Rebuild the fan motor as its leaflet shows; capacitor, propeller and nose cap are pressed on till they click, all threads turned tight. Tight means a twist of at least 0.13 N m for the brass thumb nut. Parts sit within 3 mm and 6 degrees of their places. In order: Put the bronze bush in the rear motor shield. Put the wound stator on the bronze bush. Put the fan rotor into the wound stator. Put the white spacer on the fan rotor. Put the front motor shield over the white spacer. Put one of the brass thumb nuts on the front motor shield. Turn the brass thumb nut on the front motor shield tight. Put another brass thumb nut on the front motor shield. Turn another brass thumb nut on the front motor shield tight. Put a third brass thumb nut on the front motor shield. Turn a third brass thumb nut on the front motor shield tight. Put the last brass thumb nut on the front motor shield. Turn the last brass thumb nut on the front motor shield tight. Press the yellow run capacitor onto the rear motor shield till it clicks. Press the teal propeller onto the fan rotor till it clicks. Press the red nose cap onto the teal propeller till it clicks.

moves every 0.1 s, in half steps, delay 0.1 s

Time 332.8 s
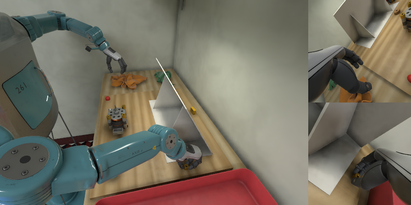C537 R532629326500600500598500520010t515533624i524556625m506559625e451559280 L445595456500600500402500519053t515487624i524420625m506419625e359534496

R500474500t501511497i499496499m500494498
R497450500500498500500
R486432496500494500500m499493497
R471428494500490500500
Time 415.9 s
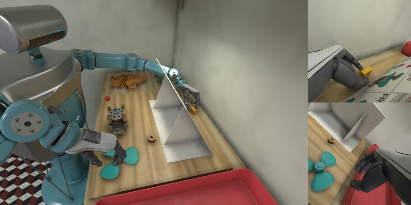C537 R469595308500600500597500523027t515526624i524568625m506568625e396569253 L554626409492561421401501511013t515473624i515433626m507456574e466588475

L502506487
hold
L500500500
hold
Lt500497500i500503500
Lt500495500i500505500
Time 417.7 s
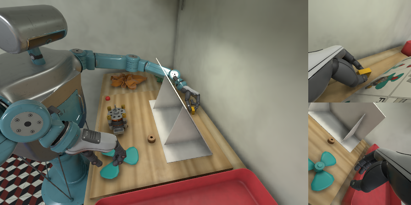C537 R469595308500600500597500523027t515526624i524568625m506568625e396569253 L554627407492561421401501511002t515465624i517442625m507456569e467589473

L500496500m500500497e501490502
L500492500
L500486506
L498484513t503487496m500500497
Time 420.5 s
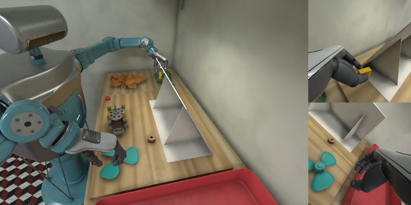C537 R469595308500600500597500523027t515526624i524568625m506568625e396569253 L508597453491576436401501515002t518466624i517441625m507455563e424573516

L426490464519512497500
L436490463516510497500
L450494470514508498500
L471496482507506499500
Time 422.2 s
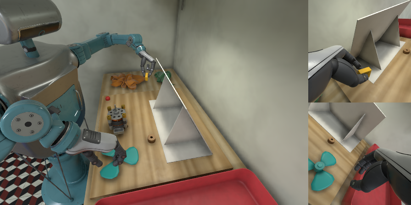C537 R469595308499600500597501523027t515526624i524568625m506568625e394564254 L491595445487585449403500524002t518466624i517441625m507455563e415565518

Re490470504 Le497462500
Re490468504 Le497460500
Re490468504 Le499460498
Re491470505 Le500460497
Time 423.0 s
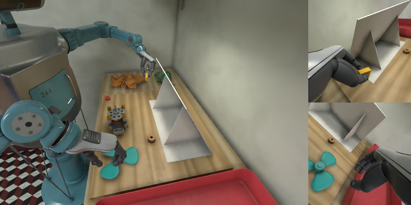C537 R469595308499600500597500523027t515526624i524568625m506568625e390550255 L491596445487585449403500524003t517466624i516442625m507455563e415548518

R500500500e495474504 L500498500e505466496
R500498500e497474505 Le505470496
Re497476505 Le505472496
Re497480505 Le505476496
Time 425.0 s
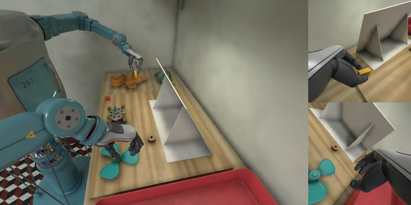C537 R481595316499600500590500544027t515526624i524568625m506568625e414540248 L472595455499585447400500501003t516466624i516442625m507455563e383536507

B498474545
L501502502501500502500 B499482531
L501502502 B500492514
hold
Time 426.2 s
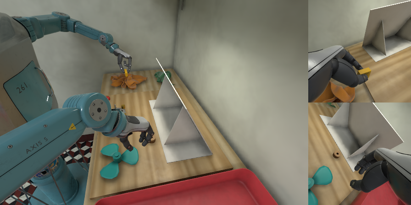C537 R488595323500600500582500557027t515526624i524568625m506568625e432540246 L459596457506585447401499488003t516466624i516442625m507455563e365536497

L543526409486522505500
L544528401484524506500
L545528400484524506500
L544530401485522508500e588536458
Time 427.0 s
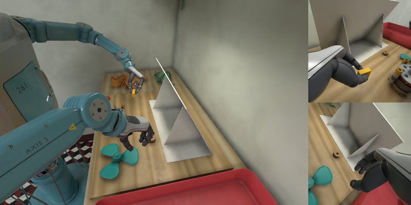C537 R488595323500600500582500557027t515526624i524568625m506568625e432540246 L475608416480572433402492520003t516466624i516442625m507455563e400549483

L520532416498502501500
L517534419
L515536420
L514534422499500498500e539514447
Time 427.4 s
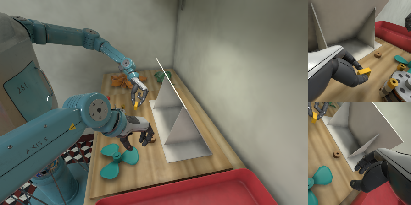C537 R488595323500600500582500557027t515526624i524568625m506568625e432540246 L480615398476570433403490524003t516466624i516442625m507455563e411555472

L512532423
L512528431
L509524444
L505514469
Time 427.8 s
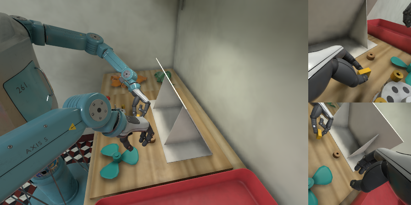C537 R488595323500600500582500557027t515526624i524568625m506568625e432540246 L483622381476570432403491524003t516466624i516442625m507455563e418558461

L502504490
hold
hold
L500506500496500498500
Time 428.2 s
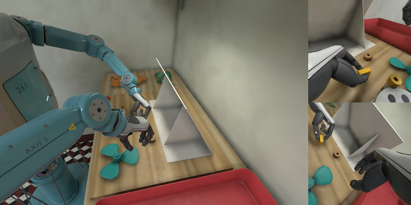C537 R488595323500600500582500557027t515526624i524568625m506568625e432540246 L483623377476570432403491524003t516466624i516442625m507455563e420559457

L501510502490498498500
L500514503490498498500
L500512503492500497500
L500512500
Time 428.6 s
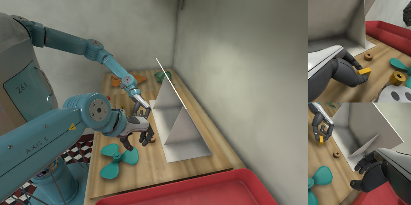C537 R488595323500600500582500557027t515526624i524568625m506568625e432540246 L484626378478566428403494524003t516466624i516442625m507455563e417565457

L500512500
hold
hold
L499502498
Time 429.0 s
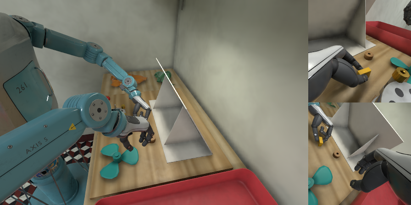C537 R488595323500600500582500557027t515526624i524568625m506568625e432540246 L484627378478565427403495524003t516466624i516442625m507455563e416568456

hold
Lt502489497i502511496
Lt501496499i501504499
Lt500501500i500499500
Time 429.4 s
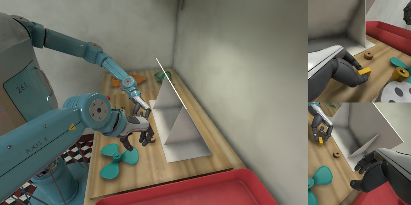C537 R488595323500600500582500557027t515526624i524568625m506568625e432540246 L484627378478565427403495524003t516466624i516442625m507455563e416568456

Lt500501500i500499500
Lt500502500i499498500
Lt500502500i499498500
Lt500506500i499493500m500500502
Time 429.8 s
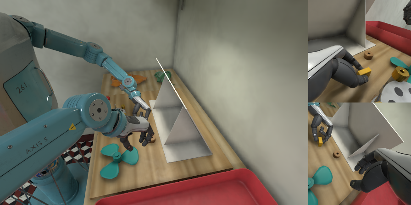C537 R488595323500600500582500557027t515526624i524568625m506568625e432540246 L483627377478565427403495524006t516469624i516440625m507455563e416568456

Lt500507500i500492500m500500504
Li500493500m500501504
Lm500501507
Lm500500504
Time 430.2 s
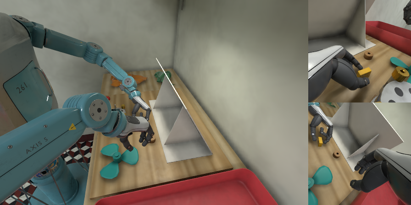C537 R488595323500600500582500557027t515526624i524568625m506568625e432540246 L483627377478565428403495524017t515475624i515432625m507456568e416568456

Li500499500m499500506
Lm499501503
Lm500501503
L500496500m500500502
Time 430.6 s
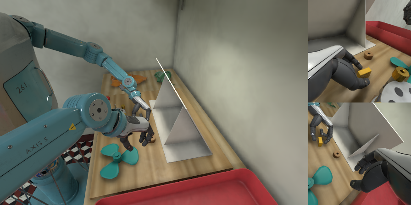C537 R488595323500600500582500557027t515526624i524568625m506568625e432540246 L483627377478565428403495524017t515476624i515430625m506457573e416568456

L500474500
L500450500
L498432501503502500500
L495424504506504500500e518422527
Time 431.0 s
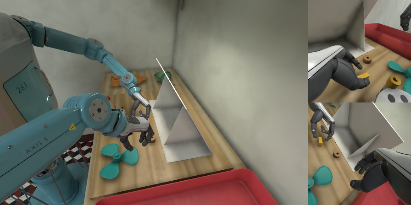C537 R488595323500600500582500557027t515526624i524568625m506568625e432540246 L483620377478566428403495524018t515476624i515430625m506457574e417564459

L490422506514510495500e520404523
L481428509523516490500e514398517
L475438511528520489500e511402509
L474450512530522489500
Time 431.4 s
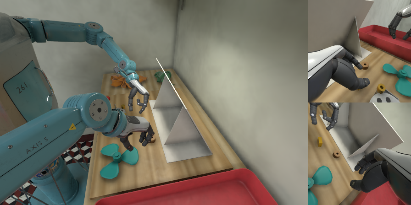C537 R488595323500600500582500557027t515526624i524568625m506568625e432540246 L480605379476575438405496532018t515476624i515430625m506457574e420545464

L475458514531520487500
L474462512531520484500
L471468512531520484500
L471474512531518484500e492428491
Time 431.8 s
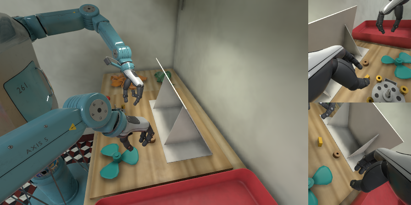C537 R488595323500600500582500557027t515526624i524568625m506568625e432540246 L475596383478589461410497544018t515476624i515430625m506457574e421526464

L469480513530516482500e488446495
L469484513530514479500e488470505
L469486513530514479500e488474505
L471490512527514479500
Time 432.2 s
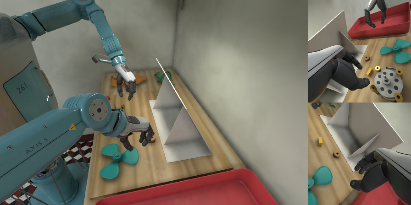C537 R488595323500600500582500557027t515526624i524568625m506568625e432540246 L469593387488598484416499554018t515476624i515430625m506457574e419514463

L475494511524512482500
L481496509518508487500
L490498504509504492500
hold
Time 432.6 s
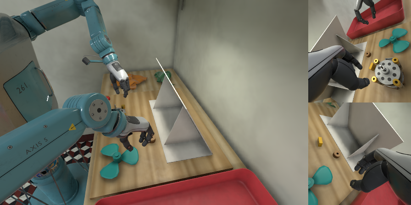C537 R488595323500600500582500557027t515526624i524568625m506568625e432540246 L464591390500600499420500560018t515476624i515430625m506457574e417510463

hold
hold
Lt500501501i500498501m500500501
Lt499508502i501489502m499499512
Lt499521502i504477502m499487534
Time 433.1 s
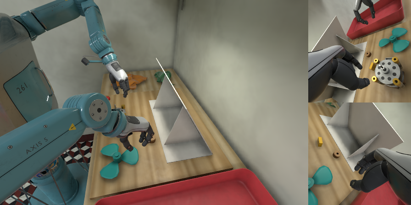C537 R488595323500600500582500557027t515526624i524568625m506568625e432540246 L464591390500600500420500560019t515477625i515429626m506457575e417510463

Lt500530499i504474499m498456547
Lt501528497i506476497m500442538
Li505485497m501455518
Lt500509498m502474502
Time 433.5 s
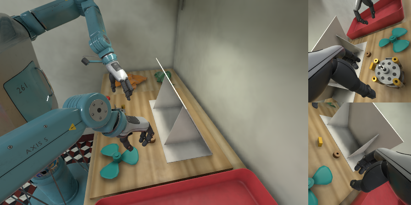C537 R488595323500600500582500557027t515526624i524568625m506568625e432540246 L464591390500600500420500560087t515507625i521399626m505411625e417510463

Lm501488499
Li501499500m501493500
L500502500t500494501i501506501m500508500
L500506500t500489501i500511501m500512500
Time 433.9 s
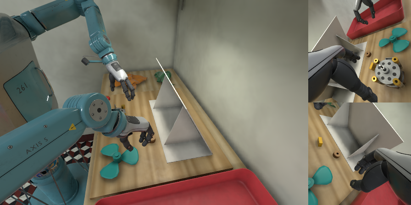C537 R488595323500600500582500557027t515526624i524568625m506568625e432540246 L464591390500600500420500560096t515512623i524395625m506394625e417510463

L500510500t500484501i500513501m500512500
L500510500t500487500i500511500m500511500
L500510500t500488500i500510500m500512500
L500510500t500487500i500510500m500512500
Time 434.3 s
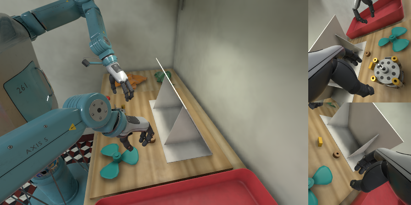C537 R488595323500600500582500557027t515526624i524568625m506568625e432540246 L464593390500600500420500560071t515496624i524410626m506410625e417511464

L499510498t500486500i500511500m500512500
L499510498t500488500i500511500m500512500
L500510500t500490500i500511500m500512500
L500510500t500491500i500512500m500511500
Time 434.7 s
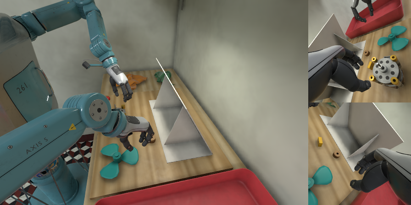C537 R488595323500600500582500557027t515526624i524568625m506568625e432540246 L464595390500600500420500560042t515481624i524423626m506425625e418513464

L500508500t500493500i500506500m500505500
L500508500t500497500i500506500m500504500
L500510500t500501500i500502500m500501500
L500510500t500497499i500505499m500504499
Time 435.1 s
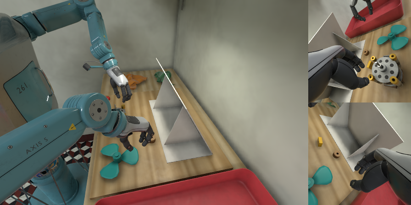C537 R488595323500600500582500557027t515526624i524568625m506568625e432540246 L464598390500600500420500560026t515474624i524433626m506433625e419515464

L499510498t500498500i500501500m500501500
L499510498t500496499i500503499m500502499
L500510500t500500501i500499500m500499500
L500510500
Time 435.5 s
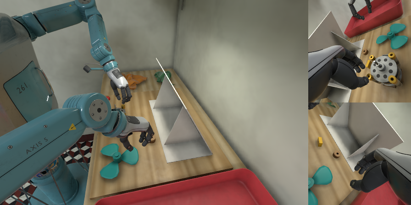C537 R488595323500600500582500557027t515526624i524568625m506568625e432540246 L464600390500600500420500560021t515472624i524435625m506435625e419517464

L500510500t500501500
L500508500
L499508498
L499510498
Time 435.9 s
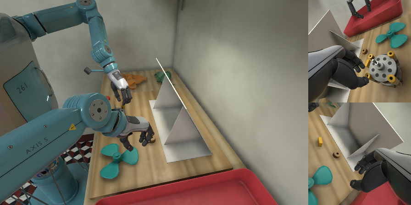C537 R488595323500600500582500557027t515526624i524568625m506568625e432540246 L464602390500600500420500560023t515472624i524434625m506434625e420519464

L500508500
hold
hold
L502512499t500499500i500501500m500501500
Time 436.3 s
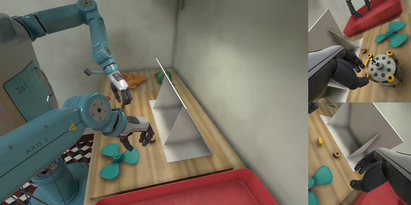C537 R488595323500600500582500557027t515526624i524568625m506568625e432540246 L464603390500600500420500560023t515473624i524434625m506434625e420520464

L502524496t500497500i500502500e509514489
L502528496t500499500i500501500e509512489
L500524497t500496500i500502500m500502500e506516495
L500514500t500500501i500499500m500500501e501512502
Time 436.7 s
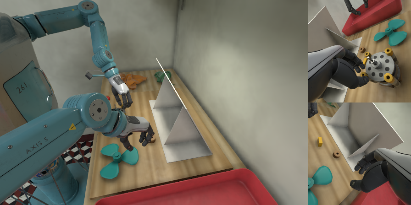C537 R488595323500600500582500557027t515526624i524568625m506568625e432540246 L464607389500600500420500560020t515471624i524436625m506435625e421522462

Le500508503
Li500499500m500499500
Lt500501500
L500500500t500496500i500502500m500504500
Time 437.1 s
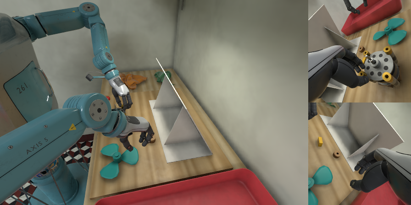C537 R488595323499600500582500557027t515526624i524568625m506568625e432540246 L464609389500600500420500560021t515471625i524435625m506435625e421524463

Lt500493499i500505500m500505500
hold
Lt500499499i500505500m500505500
Li500505500m500505500
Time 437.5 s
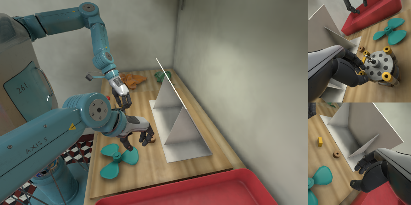C537 R488595323500600500582500557027t515526624i524568625m506568625e432540246 L464609389500600500420500560014t515468625i524440625m506440625e421524463

Li500505500m500501500
Li500505500
Lt500499500i500505500m500499499
Li500505500
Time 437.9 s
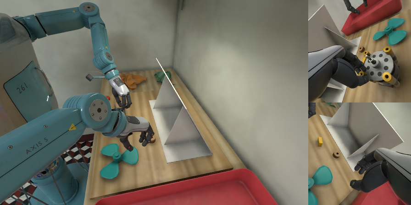C537 R488595323500600500582500557027t515526624i524568625m506568625e432540246 L464609389500600500420500560012t515470624i524445626m506441626e421524463

Lt500494499i499502499m500504499
Lt501489497i499503498m500506498
Lt500490497
Lt500489497i499504498
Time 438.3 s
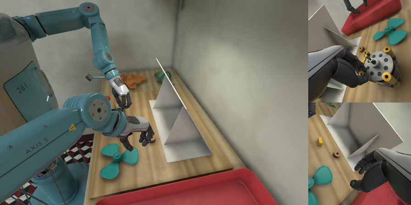C537 R488595323500600500582500557027t515526624i524568625m506568625e432540246 L464609389500600500420500560009t516468624i524447625m507442625e421524463

Lt500488496i499505498m499506497
Lm499507497
Lt500487496i499505498m499508497
hold
L500498500501502502500
L500500500501508502500
L500500500500516500500
L500500500500520500500
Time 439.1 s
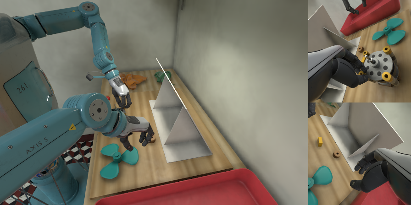C537 R488595323500600500582500557027t515526624i524568625m506568625e432540246 L464609389500600500423500563007t516467624i524448624m506442625e421523462

L500500500500520500500
L500500500500520500500
L498500501500520500500t498487496i499503499
L498500501500520500500
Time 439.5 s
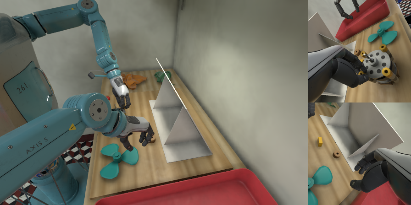C537 R488595323500600500582500557027t515526624i524568625m506568625e432540246 L464609389500600500431500573007t517467624i524448624m505443625e422519460

L497500500500520503500i499504499
L500500497500520500500t497485495i498506498m500509496e508462464
L505500493500518497500t497483494i498507497m500510495e497532521
L500500500500516500500t496482494i498507497e484582564
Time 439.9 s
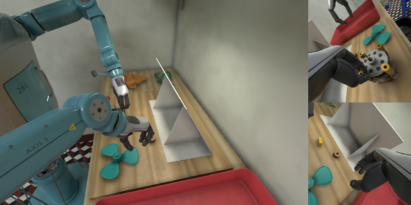C537 R488595323500600500582500557027t515526624i524568625m506568625e432540246 L464609389500600500443500582007t518467624i524447625m505443625e423512454

L495500507500512503500
Lt495482493
Lt494484494
hold
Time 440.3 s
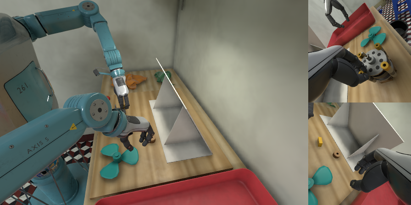C537 R488595323499600500582500557027t515526624i524568625m506568625e432540246 L464609389500600500450500586006t519465624i524447625m505443625e421522462

L497500500500508500500e497514508
L497500500500526500500e493542519
L497500503500538500500t493484494m501511495
L497500503500528500500
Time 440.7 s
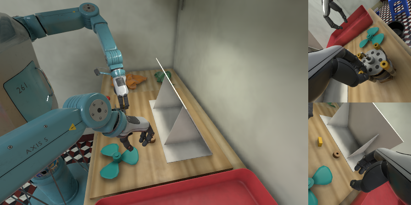C537 R488595323500600500582500557027t515526624i524568625m506568625e432540246 L464609389500600500456500590006t519465624i524447625m505442625e421526464

hold
Lt493485494i499504498m499513493
Li500501500
L503500503502504499500
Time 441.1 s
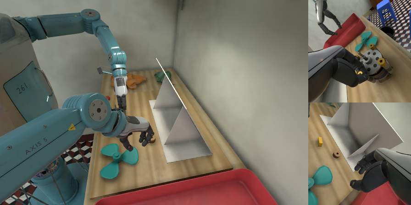C537 R488595323500600500582500557027t515526624i524568625m506568625e432540246 L464609389500600500468500595004t516465624i523451623m507441626e420531465

L503498503502522499500
L503498503500538500500
L501498502500530500500m499515493
hold
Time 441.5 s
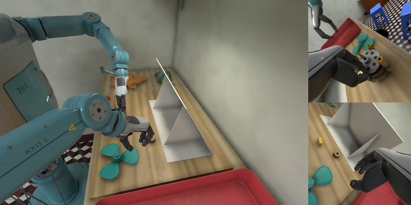C537 R488595323500600500582500557027t515526624i524568625m506568625e432540246 L464609389500600500482500598004t516465624i523451624m506441626e420535465

hold
hold
hold
L501498502500518500500
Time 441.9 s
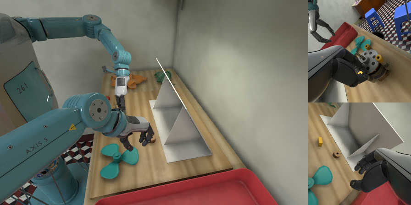C537 R488595323500600500582500557027t515526624i524568625m506568625e432540246 L464609389500600500487500599004t516465624i523450624m506441626e420536465

L501498502500532500500t493486494i500500499m500515492
L500500500500524500500
L500500500500510500500m499513493
L498498501
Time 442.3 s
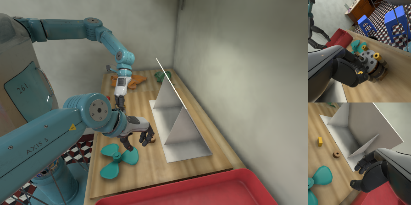C537 R488595323499600500582500557027t515526624i524568625m506568625e432540246 L464609389500600500502500600005t517465623i523449624m507441625e421539463

hold
Lt492486495m500515493
hold
Lt496493497m500508496
L500500500500498500500t500500499i500500501m499500500
Lt500501500i500499500m499499500
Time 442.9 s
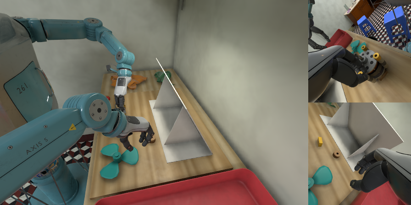C537 R488595323500600500582500557027t515526624i524568625m506568625e432540246 L464609389500600500502500600005t517465624i523450623m506441625e421540463

L501498502500498500500t499501500i500498500m500498500
L501500502500482500500t499502500i500497499m500498499e497482505
L501500502500452500500t499502500i500497500m500498500
L503500500502434499500t499505500i501489501m500496500e495430507
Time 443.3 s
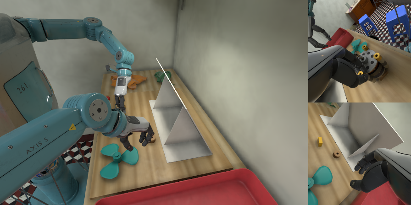C537 R488595323499600500582500557027t515526624i524568625m506568625e432540246 L464609389500600500496500600009t517467624i524448624m505439626e421538464

L502500499500438500500t499504501i501487502m501496500
L502500499498450501500i500486501m501497499
L498500501500456503500i500494501m501499500e504462486
L497500500500456503500i499500500e494504511
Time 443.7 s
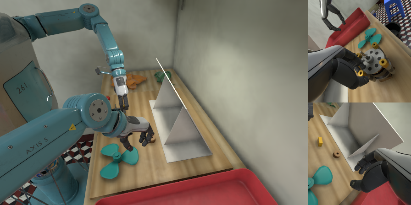C537 R488595323499600500582500557027t515526624i524568625m506568625e432540246 L464609389500600500455500589022t516471624i524435625m506434625e421524463

L499502498500444500500m500501500e485564532
L503502500502424499500m500501500e485594529
L507498505500406497500i500501500
L505498503499400498500
